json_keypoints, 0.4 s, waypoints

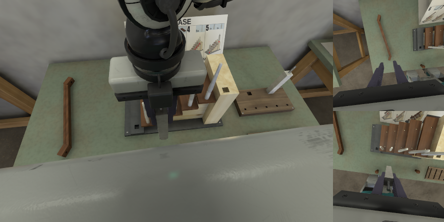R 282 -19 1024, -1 -1 -100, -2 -100 1, 26. L 390 380 1078, 1 0 -100, 0 -100 0, 35. Base. Head -8 62. Camera 134 -9 1335, 47 -6 -88, -14 -99 0
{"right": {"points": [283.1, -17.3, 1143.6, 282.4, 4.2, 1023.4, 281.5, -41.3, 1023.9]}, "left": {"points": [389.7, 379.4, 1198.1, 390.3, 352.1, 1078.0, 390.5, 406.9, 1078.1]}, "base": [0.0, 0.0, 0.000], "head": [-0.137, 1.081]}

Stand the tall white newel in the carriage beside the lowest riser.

{"right": {"points": [384.0, 80.5, 1054.8, 384.1, 90.7, 934.9, 383.7, 70.5, 934.8]}, "left": {"points": [389.9, 379.9, 1197.8, 390.4, 352.3, 1077.9, 390.6, 407.2, 1077.8]}, "head": [-0.137, 1.080]}
